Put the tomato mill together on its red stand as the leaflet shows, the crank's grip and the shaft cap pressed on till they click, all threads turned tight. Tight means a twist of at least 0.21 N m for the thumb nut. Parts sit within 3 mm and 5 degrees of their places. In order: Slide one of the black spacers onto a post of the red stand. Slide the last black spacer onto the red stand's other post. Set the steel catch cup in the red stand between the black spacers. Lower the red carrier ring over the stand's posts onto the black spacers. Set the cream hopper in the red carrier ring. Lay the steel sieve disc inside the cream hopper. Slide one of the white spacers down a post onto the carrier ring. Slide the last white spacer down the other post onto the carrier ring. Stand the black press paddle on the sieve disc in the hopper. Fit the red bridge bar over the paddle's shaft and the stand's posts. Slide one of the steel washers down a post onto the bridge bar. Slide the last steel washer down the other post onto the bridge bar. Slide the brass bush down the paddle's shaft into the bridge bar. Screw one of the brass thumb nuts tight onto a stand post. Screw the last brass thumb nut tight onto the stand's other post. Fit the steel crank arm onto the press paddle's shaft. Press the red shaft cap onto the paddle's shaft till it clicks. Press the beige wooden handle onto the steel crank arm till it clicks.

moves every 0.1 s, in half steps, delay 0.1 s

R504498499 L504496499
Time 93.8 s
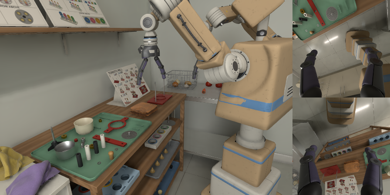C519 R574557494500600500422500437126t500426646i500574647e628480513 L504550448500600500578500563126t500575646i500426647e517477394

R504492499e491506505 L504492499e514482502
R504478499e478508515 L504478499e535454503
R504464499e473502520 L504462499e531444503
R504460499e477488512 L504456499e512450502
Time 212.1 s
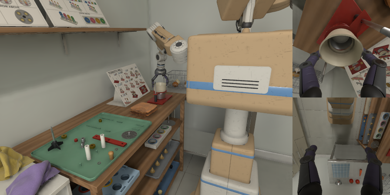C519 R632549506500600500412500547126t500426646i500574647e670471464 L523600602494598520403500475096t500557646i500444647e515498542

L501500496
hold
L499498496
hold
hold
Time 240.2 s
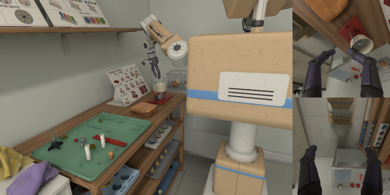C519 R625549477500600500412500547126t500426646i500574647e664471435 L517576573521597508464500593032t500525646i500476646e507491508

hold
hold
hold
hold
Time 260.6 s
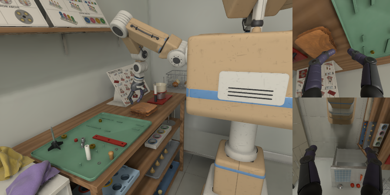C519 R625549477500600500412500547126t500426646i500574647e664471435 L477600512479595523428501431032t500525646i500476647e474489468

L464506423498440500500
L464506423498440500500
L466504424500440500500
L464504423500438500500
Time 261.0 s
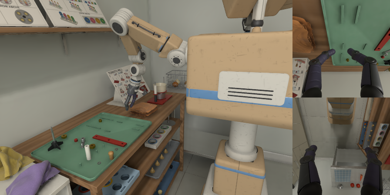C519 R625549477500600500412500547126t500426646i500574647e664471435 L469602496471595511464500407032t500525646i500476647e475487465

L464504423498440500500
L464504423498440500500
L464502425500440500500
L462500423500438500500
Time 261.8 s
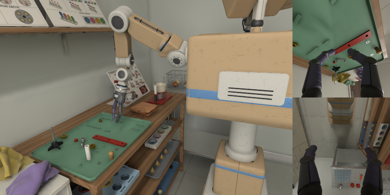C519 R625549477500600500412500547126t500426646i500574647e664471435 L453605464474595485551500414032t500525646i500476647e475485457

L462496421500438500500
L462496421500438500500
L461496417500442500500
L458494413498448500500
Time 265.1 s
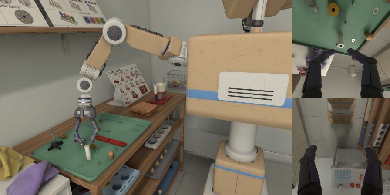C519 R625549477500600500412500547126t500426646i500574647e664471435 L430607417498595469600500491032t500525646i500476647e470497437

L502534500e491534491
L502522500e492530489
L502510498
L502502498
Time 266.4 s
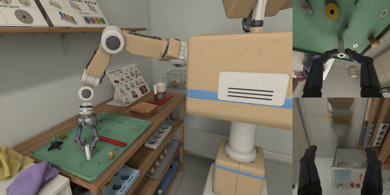C519 R625549477500600500412500547126t500426646i500574647e664471435 L429616417497595469600500491016t500517646i500484647e468505435

Lt500492497i500514494
Lt500487494i500521489
Lt500485493i500522489
Lt500484493i500522490
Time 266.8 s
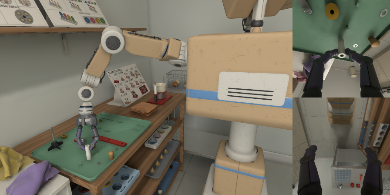C519 R625549477500600500412500547126t500426646i500574647e664471435 L429616417497595469600500491013t500516646i500486646e468505435

hold
hold
L502476498
L503454504
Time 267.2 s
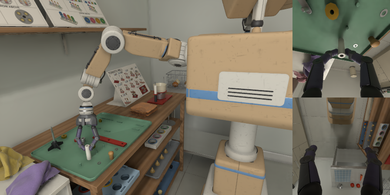C519 R625549477500600500412500547126t500426646i500574647e664471435 L429616417497595469600500491013t500516646i500486646e467505435

L508444527500502500500
L515446556500506500500
L525458581500516500500
L531474596500528500500
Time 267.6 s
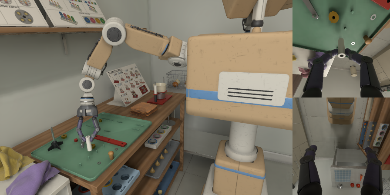C519 R625549477500600500412500547126t500426646i500574647e664471435 L431606423496595469599500488013t500516646i500486646e470496438

L538482603500542500500
L542486601500552498500
L545486598500556498500
L547486598502556500500
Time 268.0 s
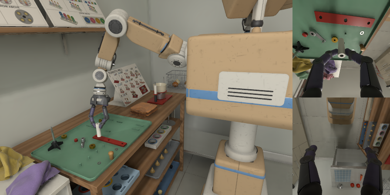C519 R625549477500600500412500547126t500426646i500574647e664471435 L438601444488595471592500461013t500516646i500486646e473488446

L549486596502554500500
L551484593502556498500
L551482593500556498500
L555478593500556500500
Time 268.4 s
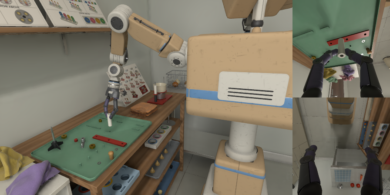C519 R625549477500600500412500547126t500426646i500574647e664471435 L448599465477595478569500427013t500516646i500486646e475484454

L558476590502556500500
L560476588502556500500
L562474588502556500500
L562472586500556500500
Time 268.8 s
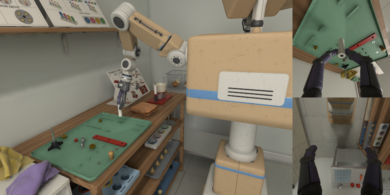C519 R625549477500600500412500547126t500426646i500574647e664471435 L460594485470595489534500406013t500516646i500486646e478482462

L563468581500556498500
L565466581500558498500
L567464579502556500500
L568464577502554500500
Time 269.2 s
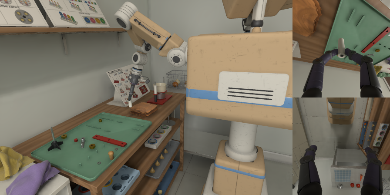C519 R625549477500600500412500547126t500426646i500574647e664471435 L473588504469595502493499400013t500516646i500486646e481481469

L570462576502550500500
L572460574500546500500e528488540
L572460572500538498500e537484543
L569462566502530498500
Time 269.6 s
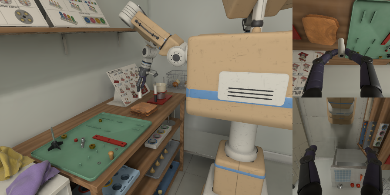C519 R625549477500600500412500547126t500426646i500574647e664471435 L488581521472595513457499410013t500516646i500486646e485479477

L557472552502520500500
L539484530502512500500
L520492513
L506496501502502498500
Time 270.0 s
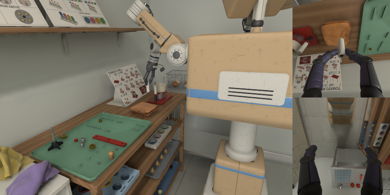C519 R626549477500600500412500547126t500426646i500574647e664471435 L500576532474595517443499418013t500516646i500486646e493476484

hold
hold
hold
L502496498
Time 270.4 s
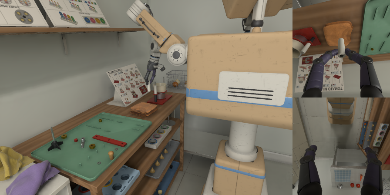C519 R625549477500600500412500547126t500426646i500574647e664471435 L501576533475595518442500418013t500516646i500486646e492477484

B502501500
B509504500
B518509500
B528513500
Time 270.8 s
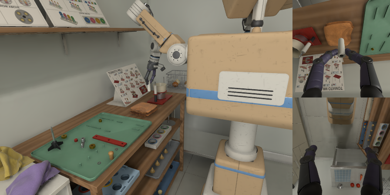C519 R625549478500600500412500547126t500426646i500574647e664471437 L501575534475595518442501418013t500516646i500486646e493477486

B534516500
B540519500
B542520500
B542520500
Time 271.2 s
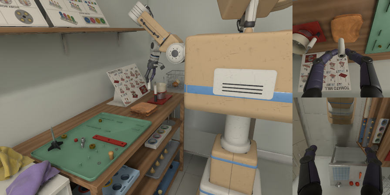C519 R626549494500600500412500547126t500426646i500574647e664471452 L501576550475595518442500418013t500516646i500486646e493477501

B539518500
B534516500
B526513500
B517509500
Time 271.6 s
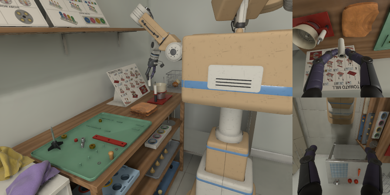C519 R627549512500600500412500547126t500426646i500574647e666471469 L502576568475595518442500418013t500516646i500486646e494476518

hold
hold
hold
hold
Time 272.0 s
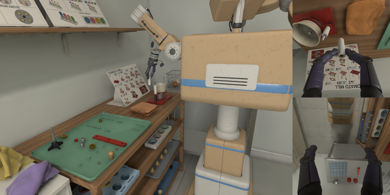C519 R627549516500600500412500547126t500426646i500574647e666471474 L502576572475595518442501418013t500516646i500486646e494476523

hold
L500498502
hold
hold
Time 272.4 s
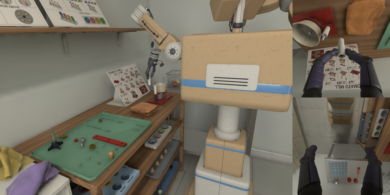C519 R627549517500600500412500547126t500426646i500574647e665471474 L502576572475595518442500418013t500516646i500486646e494477524

hold
hold
hold
L502494498
L502490498
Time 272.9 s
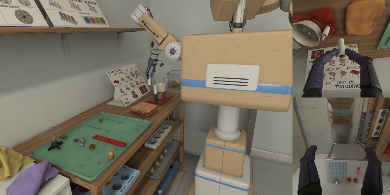C519 R627549516500600500412500547126t500426646i500574647e666471474 L502576572475595518442500418013t500516646i500486646e494476523

L507484503
L512478512500502500500
L518472528500508500500e506504515
L527470542500518500500e509508521
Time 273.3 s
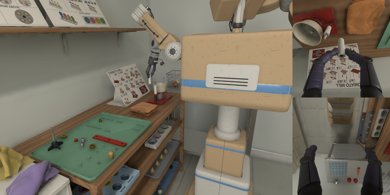C519 R627549516500600500412500547126t500426646i500574647e666471474 L503573574475595518442500419013t500516646i500486646e495475524

L537472557500532500500
L545474568500542500500e523506533
L548478578500548500500e522514539
L551482583502552500500
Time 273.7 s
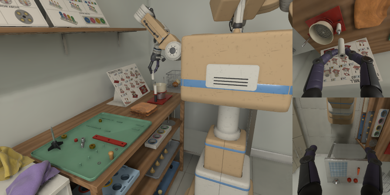C519 R627549516500600500412500547126t500426646i500574647e665471474 L511568586479595522426500432013t500516646i500486646e499476528

L551486583502552500500
L554488587502554500500e538518547
L551494581502552500500e538524549
L546500576502546500500e538528547
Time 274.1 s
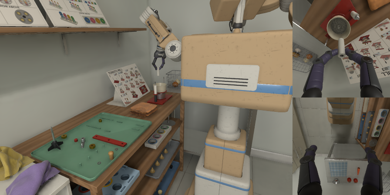C519 R627549516500600500412500547126t500426646i500574647e666471474 L522565604489595528407500464013t500516646i500486646e507479537

L540506563504534499500e535530543
L534510551504524499500e534530537
L524510535502516500500
L515510520502508500500
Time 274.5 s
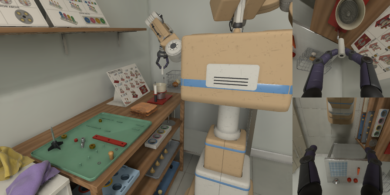C519 R627549516500600500412500547126t500426646i500574647e666471474 L531567619497595530400500490013t500516646i500486646e514484546

L507506509502504500500
L502502502
hold
L501498496502500500500
